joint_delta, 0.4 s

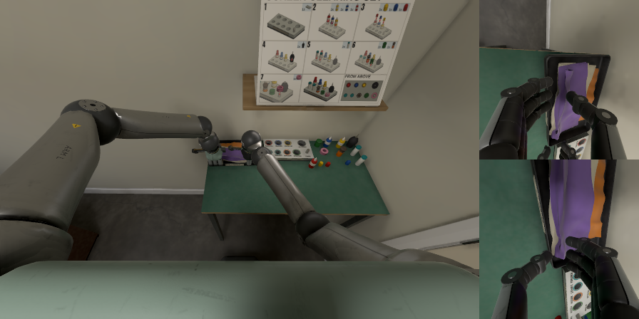R joints 25 -2 -29 76 2 -80 28, 647 -45 84, 36 -1 -93, 93 -1 36, 22, tips 0 -20 145, 23 19 146, 0 19 146, -23 19 146. L joints 83 19 -119 78 -47 -18 -32, 645 116 85, 36 -1 -93, 93 -1 36, 22, tips 0 20 145, 23 -19 146, 0 -19 147, -23 -19 147. Torso joints 868. Base. Head 0 54. Camera 129 1 784, 58 0 -81, 0 -100 0

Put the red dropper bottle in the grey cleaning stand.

R469510502590499427498501t500500500i500500500m500501500r500500500 L533522505581458496550501t500501500i500500500m500500500r500500500 B500500500
